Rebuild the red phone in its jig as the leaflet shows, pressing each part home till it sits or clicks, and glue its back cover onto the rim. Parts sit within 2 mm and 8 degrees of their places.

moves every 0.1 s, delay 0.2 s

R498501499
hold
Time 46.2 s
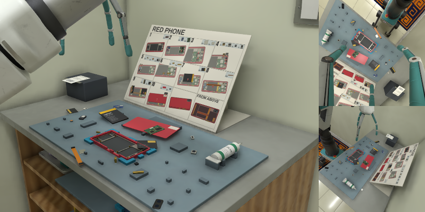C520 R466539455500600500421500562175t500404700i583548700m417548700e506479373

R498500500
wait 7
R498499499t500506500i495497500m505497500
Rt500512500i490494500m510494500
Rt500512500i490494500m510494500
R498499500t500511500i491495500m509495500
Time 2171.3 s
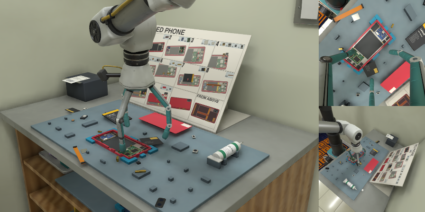C520 R489595445498599512550491586124t500432700i559534700m441534699e515485356

hold
R496504500501498499500
R495505501501495499500
hold
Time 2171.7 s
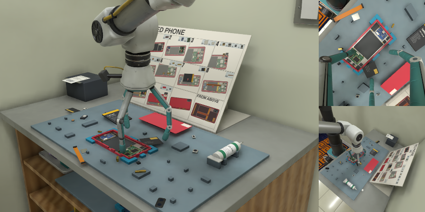C520 R489596445497599510550493586124t500431699i559534700m441534699e515484358

hold
hold
hold
R498505499502500499500
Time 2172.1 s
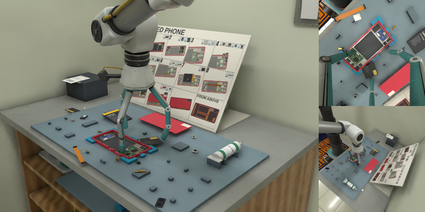C520 R488596446497599510546493589124t500431699i559534700m441534699e515484359

hold
hold
hold
hold
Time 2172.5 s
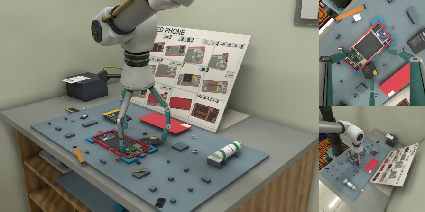C520 R488596446496599510545493589124t500431699i559534700m441534699e515484359

hold
hold
hold
hold
Rt500501501
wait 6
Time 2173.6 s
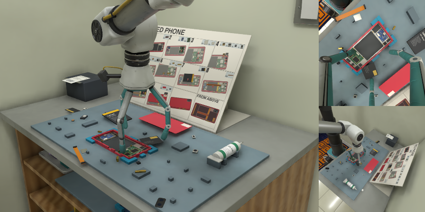C520 R488596446496599509545493589124t500431700i559534700m441534699e515484359

hold
R498504499t500502501
R499499498502503499500
R500495497503506498500t500502500
R500494497
Rt500500499
Rt500498500
R499501500
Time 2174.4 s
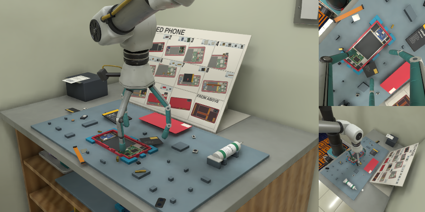C520 R488594445498599512550491586123t500433700i559534700m441534699e515484357

R499505500500500501500t500499500
R499509500499500501500
R497509501499497501500
R496507502499495500500
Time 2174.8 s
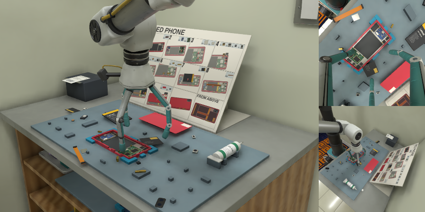C520 R489595445498599512550491586124t500432700i559534700m441534699e515484356

R496506501500495500500
hold
hold
hold
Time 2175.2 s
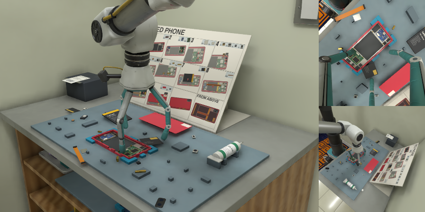C520 R488596446496599510546493588124t500431699i559534700m441534699e515484358

Rt500501501
hold
hold
hold
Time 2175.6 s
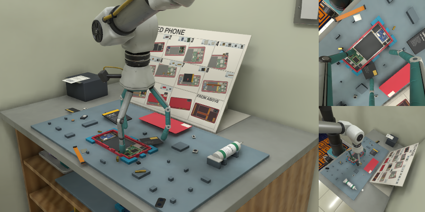C520 R488596446496599510546493589124t500431699i559534700m441534699e515484359

hold
hold
hold
hold
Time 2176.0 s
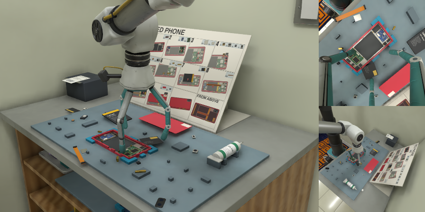C520 R488596446496599510546493589124t500431699i559534700m441534699e515484359

hold
hold
Rt500501501
hold
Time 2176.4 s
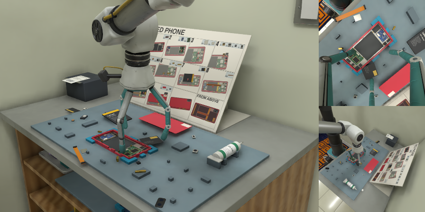C520 R488596446496599509546494589124t500431700i559534700m441534699e515484359

hold
R498505499
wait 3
R498504499
R499499498502503498500
R500495497503506498500t500502500
R500494497
R500495498t500500499
R499498499501501499500
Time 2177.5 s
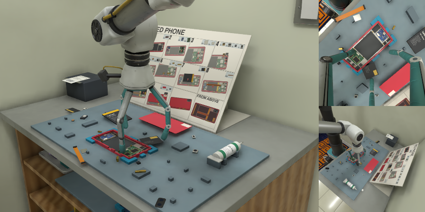C520 R488595445497599510548493588123t500432700i559534700m441534699e515484358

Rt500499500
Rt500499500
hold
hold
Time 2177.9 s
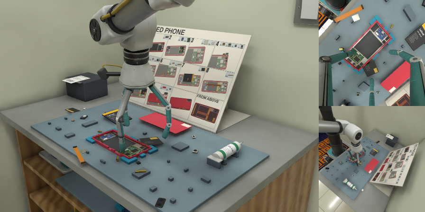C520 R488594445498599512550491586123t500432699i559534700m441534699e515484356

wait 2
R499505500
R499509500
R497510501499497501500
R496507501499494501500
R496506501
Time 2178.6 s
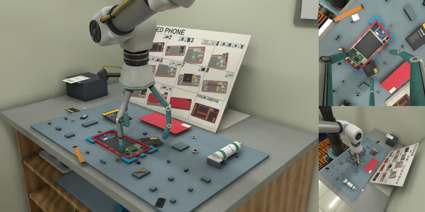C520 R489595445498599512550491586124t500432699i559534700m441534699e515485356

Rt500500501
R498505499501499499500
hold
hold
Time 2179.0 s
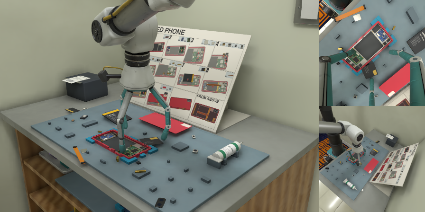C520 R488596446496599510546493589124t500431699i559534700m441534699e515485358

hold
hold
hold
hold
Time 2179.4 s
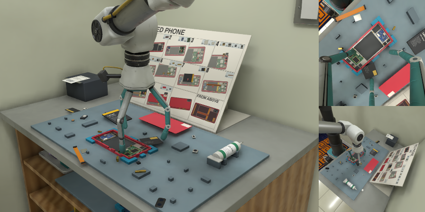C520 R488596446496599509545493589124t500432699i559534700m441534699e515485359

hold
hold
hold
Rt500500501
